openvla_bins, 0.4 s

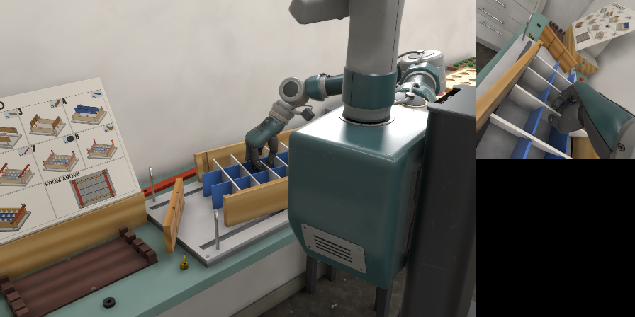R 67 26 1324, 3 90 44, -92 20 -35, 2, tips 15 35 124, 21 51 124, 4 54 125, -10 40 66, -22 39 60. Base. Camera 660, -3 -90 -43

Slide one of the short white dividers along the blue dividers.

121 130 127 128 123 125 0 128 131 128 128 127 128 128 128 128 128 128 128 128 128 128 128 128 128
